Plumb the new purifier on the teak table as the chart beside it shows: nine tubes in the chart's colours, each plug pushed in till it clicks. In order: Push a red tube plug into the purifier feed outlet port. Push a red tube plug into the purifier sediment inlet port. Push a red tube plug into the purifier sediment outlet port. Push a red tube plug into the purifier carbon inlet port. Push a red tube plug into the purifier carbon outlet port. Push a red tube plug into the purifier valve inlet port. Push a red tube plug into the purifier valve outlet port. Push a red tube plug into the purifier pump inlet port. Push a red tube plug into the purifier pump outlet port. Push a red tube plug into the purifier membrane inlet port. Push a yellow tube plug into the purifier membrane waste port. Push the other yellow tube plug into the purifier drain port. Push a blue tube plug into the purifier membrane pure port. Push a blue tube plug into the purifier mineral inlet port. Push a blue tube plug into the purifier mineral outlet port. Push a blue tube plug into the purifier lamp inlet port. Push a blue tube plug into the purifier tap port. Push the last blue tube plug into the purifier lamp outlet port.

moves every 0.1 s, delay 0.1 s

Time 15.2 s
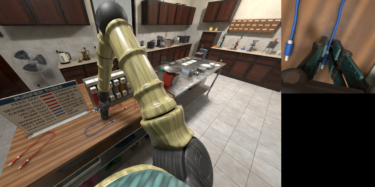C536 R421664386486598485427500569013e474499364 E446536

R498487497
R494476492500502500500
R482479479500503500500
R470490465500503500500e480492478
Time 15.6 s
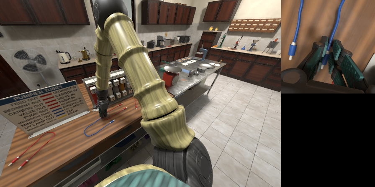C536 R417657382485598486429500571013e473494358 E446536

R463498460500503500500
R463500460499503500500
R469505464499503500500
R475510471500503501500
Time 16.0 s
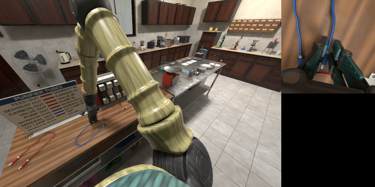C536 R403657365485598486432500574013e460494346 E446536

R485516483
R494518493
R499511499
R500503500
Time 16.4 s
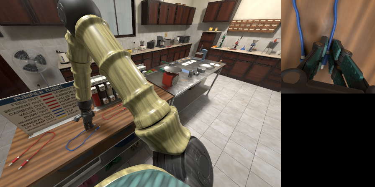C536 R399664360484598486433500575013e455498345 E446536

hold
hold
hold
R501500501
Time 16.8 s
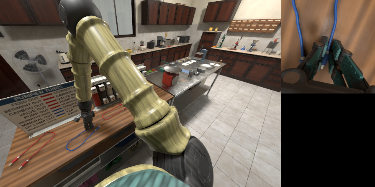C536 R399664360484598486433500575013e455498346 E446536

R501499501
R501499501
R501500501
hold
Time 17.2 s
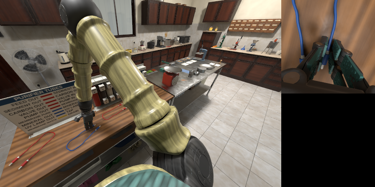C536 R399664360484598486433500575013e456498347 E446536

hold
hold
R500500500500500500516
hold
hold
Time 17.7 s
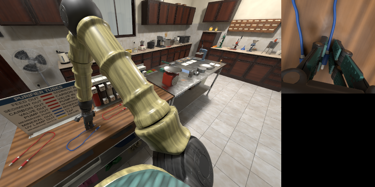C536 R399664360484598486433500575028e456498347 E446536

hold
R500493499
R500480499
R503468502
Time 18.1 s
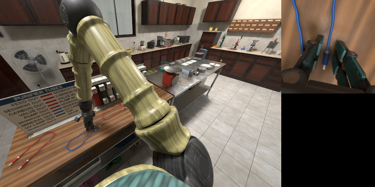C536 R399662360484598486433500575030e457496345 E446536

R508460508501499499500
R517464518501497497500
R529476533503494496500e521485498
R538486544504492495500
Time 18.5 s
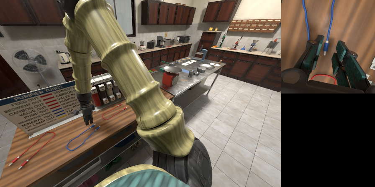C536 R404646367487598488431500572030e466486341 E446536

R543492547504492495500
R543493547505492495500
R543493548505492495500
R542494548505493495500
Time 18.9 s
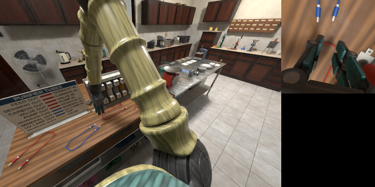C536 R422642387494600493423500563030e474484345 E446536

R540498547505494496500
R537502544504495497500e515505519
R532506541503497498500e515509522
R526509535502498498500e511511520
